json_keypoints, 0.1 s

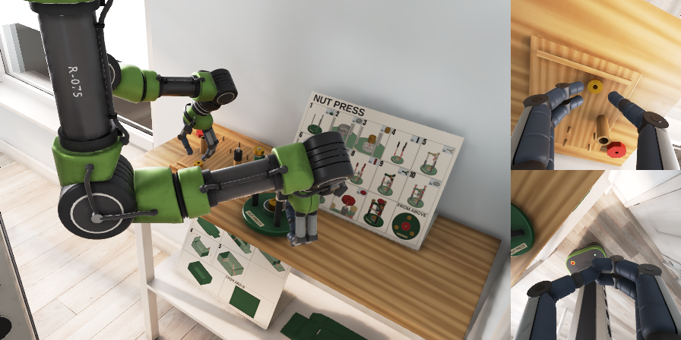R 422 -255 177, 0 0 -100, -28 -96 0, 0, tips 0 -4 128, 12 4 130, -12 5 130. L 471 288 62, 0 0 -100, -61 79 0, 35, tips 0 26 145, 12 -25 146, -12 -26 147. Base. Camera -32 -770 770, 47 69 -55, 85 -52 7
{"right": {"points": [421.6, -255.2, 297.0, 424.9, -245.3, 177.0, 419.2, -264.5, 177.0], "thumb": [0.0, -4.2, 128.1], "index": [11.5, 3.8, 130.4], "middle": [-11.5, 5.4, 130.4]}, "left": {"points": [471.1, 289.0, 182.4, 454.3, 310.2, 62.3, 487.9, 266.7, 62.5], "thumb": [0.0, 26.5, 145.0], "index": [11.5, -25.5, 146.3], "middle": [-11.5, -25.7, 146.8]}, "base": [0.0, 0.0, 0.000]}

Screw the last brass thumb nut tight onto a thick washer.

{"right": {"points": [421.6, -255.3, 297.1, 424.8, -245.2, 177.1, 419.2, -264.4, 177.0], "thumb": [0.0, -3.8, 128.1], "index": [11.5, 3.6, 129.6], "middle": [-11.5, 4.8, 130.1]}, "left": {"points": [471.2, 289.2, 179.1, 454.4, 310.3, 59.0, 488.0, 266.9, 59.2], "thumb": [0.0, 26.7, 145.0], "index": [11.5, -25.6, 146.2], "middle": [-11.5, -25.2, 146.3]}}
